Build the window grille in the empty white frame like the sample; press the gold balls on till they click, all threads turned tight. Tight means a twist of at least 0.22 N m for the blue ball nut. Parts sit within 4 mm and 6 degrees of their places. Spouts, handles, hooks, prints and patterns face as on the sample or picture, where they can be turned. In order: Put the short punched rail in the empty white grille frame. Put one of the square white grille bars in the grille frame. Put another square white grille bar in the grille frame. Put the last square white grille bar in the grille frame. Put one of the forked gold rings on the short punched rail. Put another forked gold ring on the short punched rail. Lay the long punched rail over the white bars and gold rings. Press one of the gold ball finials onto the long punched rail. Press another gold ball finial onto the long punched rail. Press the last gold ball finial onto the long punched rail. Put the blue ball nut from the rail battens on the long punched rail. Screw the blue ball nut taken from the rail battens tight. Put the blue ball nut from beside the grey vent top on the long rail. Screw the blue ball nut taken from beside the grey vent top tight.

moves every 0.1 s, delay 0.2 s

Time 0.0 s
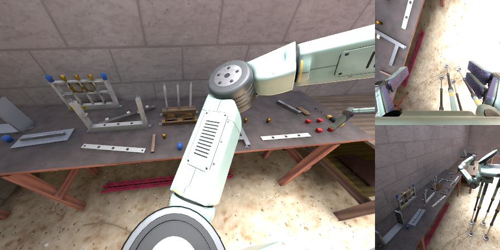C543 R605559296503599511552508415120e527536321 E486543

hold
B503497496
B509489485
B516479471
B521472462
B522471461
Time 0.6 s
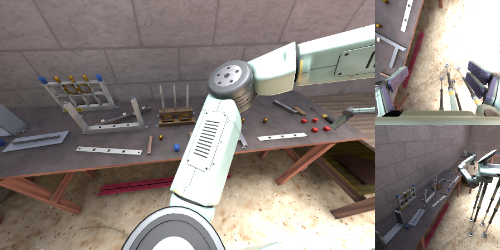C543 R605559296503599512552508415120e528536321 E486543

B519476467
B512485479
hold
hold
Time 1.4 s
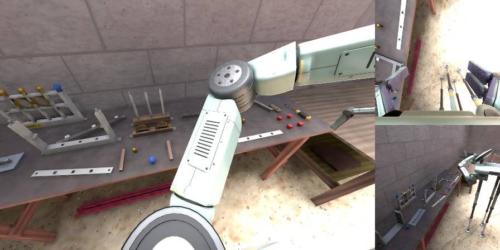C543 R605559296503599511552508415120e527536321 E486543

R500505507500501500460
R500511516499502500460
R500518526499503501460
R500523535499504501460
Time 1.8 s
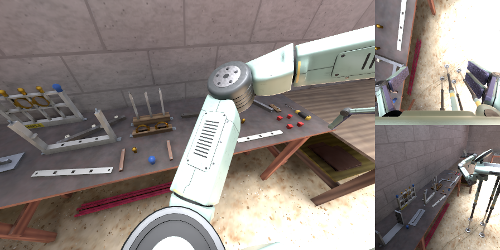C543 R605560298503599511551508415119e527536321 E486543

R500527540498504500460
R500529542498504500460e483511511
R499530543498505501466e484510509
R499529543499505501500
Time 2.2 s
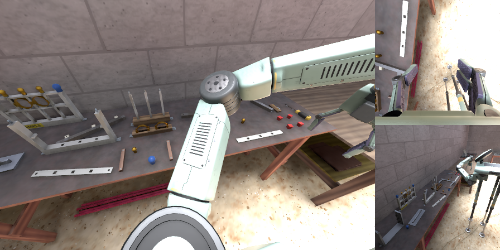C543 R605571314503600508546506411083e523543326 E486543

R500530544499505500500
R500530544499505500500
R500529543499505501500
R500529543499505501500e500512504
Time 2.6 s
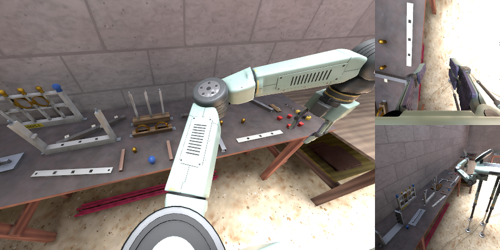C543 R605582330502600506540505408053e518549330 E486543

R500529543498505500500e500506502
R500529544499505500500
R500529544499505500500
R501529540499505500500
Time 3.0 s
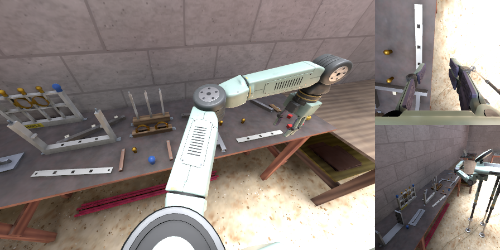C543 R604595349501600503533502406054e517555332 E486543

R500532536499504500500
R501532527500503500500
R501527516500502500500
R501519506
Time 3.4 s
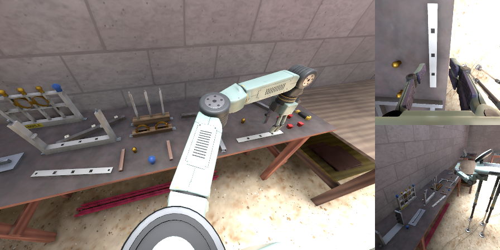C543 R604610368500600500526500403054e521562333 E486543

R500510500
R500503499501500500500
hold
hold
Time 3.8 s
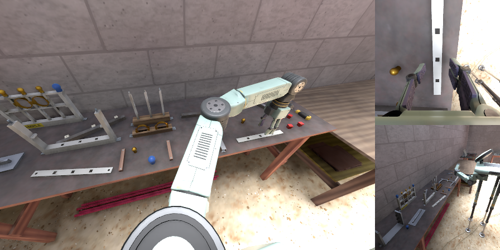C543 R604617371500600500524500403054e523566333 E486543

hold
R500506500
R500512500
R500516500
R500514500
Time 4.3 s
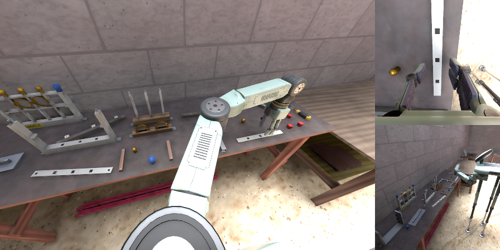C543 R604619371500600500524500403054e522567333 E486543

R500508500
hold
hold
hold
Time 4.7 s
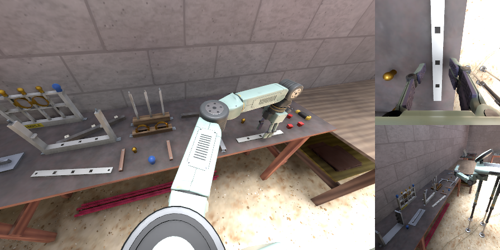C543 R604624371500600500524500403054e522569334 E486543

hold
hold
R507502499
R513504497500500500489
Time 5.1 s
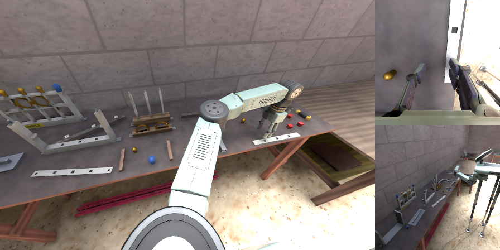C543 R604624371500600500524500403054e522569334 E486543

R511510497
R506515499500500500481
R502516500
R500513500
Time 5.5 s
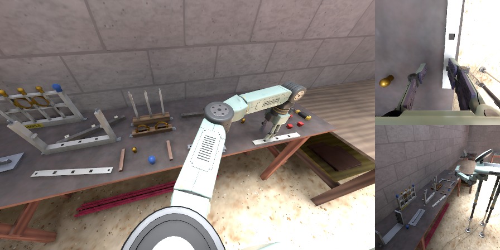C543 R608627370500600500524500403045e526570333 E486543

R500507500
hold
R500506500500500500466
hold
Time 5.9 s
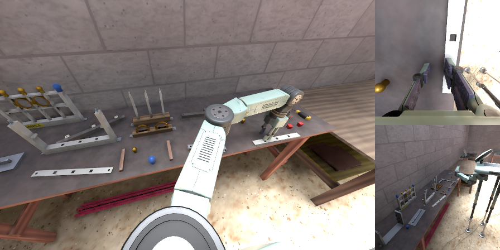C543 R609630370500600500524500403034e526573333 E486543

hold
hold
hold
hold
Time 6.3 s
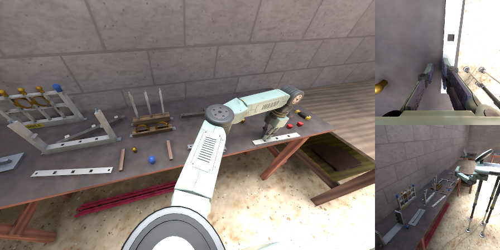C543 R609630369500600499524499403019e527573333 E486543

hold
hold
hold
hold
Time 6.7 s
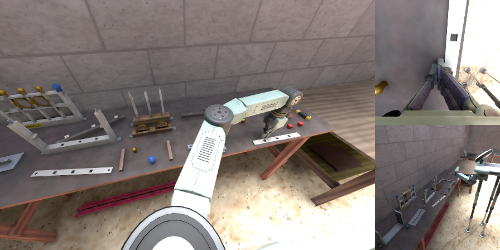C543 R609631370500600500524500403000e526573333 E486543

R500500500500500500540
R500500500500500500540
R500500500500500500540
R500500500500500500539
hold
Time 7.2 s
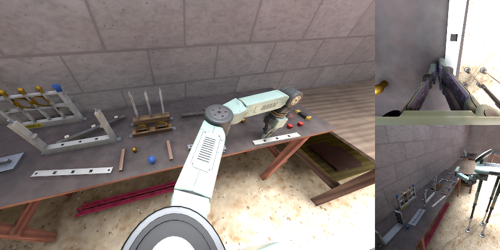C543 R608631370500600500524500403007e526573333 E486543

hold
hold
hold
hold
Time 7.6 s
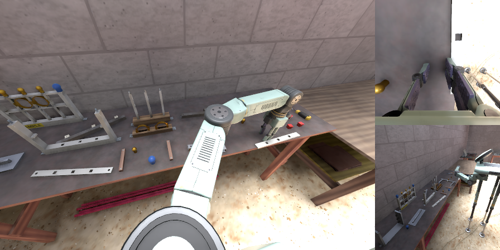C543 R609630370501600500524500403041e526573333 E486543

hold
R500499499500501501511
R500491499
R500484500
R500481501
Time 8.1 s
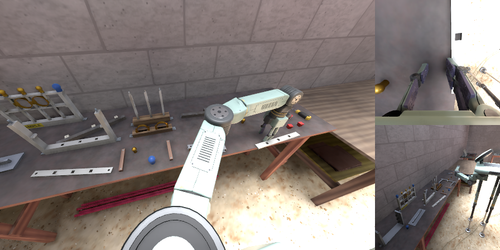C543 R608630370500600499524499403044e526573333 E486543

R500486500
hold
hold
hold
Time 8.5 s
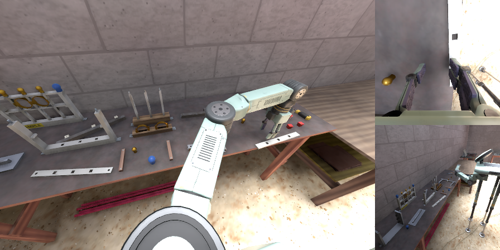C543 R608624370500600500524500403054e527569332 E486543

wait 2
R493497501500496500500
R484494502500492500500
R474491503500488500500
R469490503500486500500
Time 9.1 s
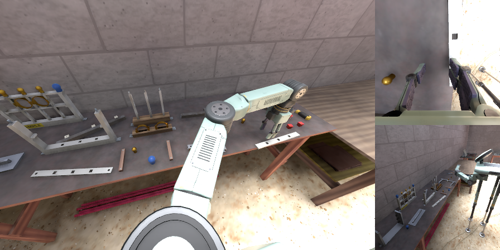C543 R607623370500600500526500403054e525569332 E486543

R474491502500488500500
R482494501500492500500
R491497500499496500500
hold
